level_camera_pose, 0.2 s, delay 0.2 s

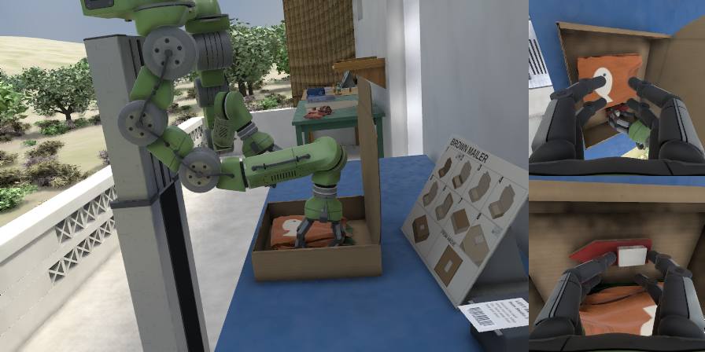R 84 508 1070, -16 99 1, -98 -16 10, 45, tips 19 -8 145, 18 52 151, -18 35 146, -18 -34 147. L 3 358 1270, 47 88 -5, 88 -47 -9, 30, tips 18 23 147, 18 -23 146, -18 -23 146, -18 23 146. Base. Camera 544, -3 26 96, 99 12 0
R521627518484599501402484510045t500500500i500500500m500500500r500500500 L501589568547588495588453491030t500500500i500500500m500500500r500500500 B500500500

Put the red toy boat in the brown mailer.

R521627518484599501402484510061t500490504i500504500m500501500r500499500
